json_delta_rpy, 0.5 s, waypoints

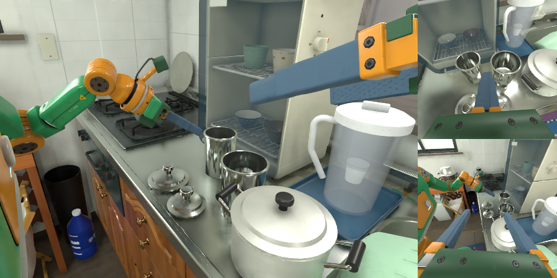R 356 -135 1210, 17 90 -40, 97 -23 -10, 80. L 464 197 1034, 80 -16 -58, -19 -98 0, 0. Camera 159 -257 1265, 55 72 -42, 80 -59 2

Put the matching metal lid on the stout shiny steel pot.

{"right": {"position": {"x": -0.4, "y": 1.0, "z": -0.1}, "rotation": {"roll": 0.0, "pitch": -0.1, "yaw": 0.0}}, "left": {"position": {"x": -60.3, "y": 91.2, "z": -85.7}, "rotation": {"roll": 0.0, "pitch": -0.1, "yaw": 16.6}, "grip": 0.72}}
